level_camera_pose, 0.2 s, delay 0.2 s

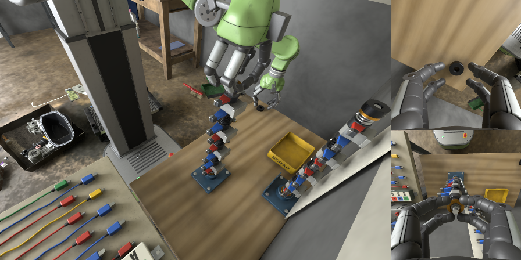R 85 201 292, 0 100 0, 74 0 67, 13, tips 18 -15 130, 18 14 130, -18 9 130, -18 -10 130. L 345 525 645, 0 100 0, -95 0 31, 43, tips 19 30 147, 18 -29 147, -18 -29 147, -18 29 147. Base. Camera 1285, 4 75 66, 100 -5 0
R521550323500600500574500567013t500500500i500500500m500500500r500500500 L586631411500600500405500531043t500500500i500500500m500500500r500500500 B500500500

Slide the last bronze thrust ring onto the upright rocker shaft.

R521550323500600500574500567000t501505497i501493496m501499500r501502499 L586633411500600500405500531029t500491500i500509500m500509500r500491500
